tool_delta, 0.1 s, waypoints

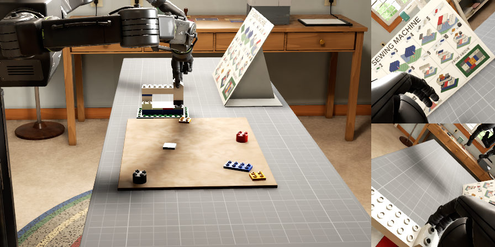R -23 462 1743, 0 100 1, 0 -1 100, 26, tips 12 18 105, 20 56 106, 4 56 105, -8 36 47, -18 35 43. L -34 362 2010, 0 100 0, -100 0 -6, 44, tips 13 -11 104, 20 -67 105, 5 -67 105, -9 -34 55, -18 -32 50. Base. Camera 565, 0 32 95, 100 0 0

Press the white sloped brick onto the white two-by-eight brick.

R500500509501500499485t504529491i498486496m501487495r500499501l501499501 L500499500500500500501t500500500i500500500m500500500r500500500l500500499 B500500500
